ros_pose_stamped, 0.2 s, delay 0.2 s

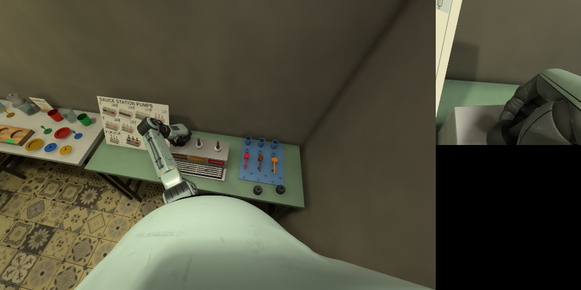R 695 114 137, 0 0 -100, 51 -86 0, 40, tips 18 26 148, 30 85 150, 8 85 149, -13 52 68. Base. Head -8 56. Camera 100 -10 945, 55 -8 -83, -14 -99 0
pose: {position: {x: 0.6946, y: 0.1139, z: 0.1370}, orientation: {x: -0.964, y: -0.266, z: -0.001, w: 0.002}}
gripper: {position: 0.0399}
thumb: {thumb_x: 0.0185, thumb_y: 0.0260, thumb_z: 0.1482}
index: {index_x: 0.0302, index_y: 0.0847, index_z: 0.1496}
middle: {middle_x: 0.0078, middle_y: 0.0853, middle_z: 0.1493}
ring: {ring_x: -0.0133, ring_y: 0.0517, ring_z: 0.0679}
base: {forward: 0.0000, left: 0.0000, turn_left: 0.000}
head: {pan: -0.141, tilt: 0.977}

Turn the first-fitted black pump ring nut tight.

pose: {position: {x: 0.6959, y: 0.1150, z: 0.1366}, orientation: {x: -1.000, y: -0.023, z: 0.003, w: 0.001}}
gripper: {position: 0.0253}
thumb: {thumb_x: 0.0210, thumb_y: 0.0362, thumb_z: 0.1462}
index: {index_x: 0.0296, index_y: 0.0802, index_z: 0.1486}
middle: {middle_x: 0.0078, middle_y: 0.0796, middle_z: 0.1477}
ring: {ring_x: -0.0133, ring_y: 0.0517, ring_z: 0.0669}
base: {forward: 0.0001, left: 0.0000, turn_left: 0.000}
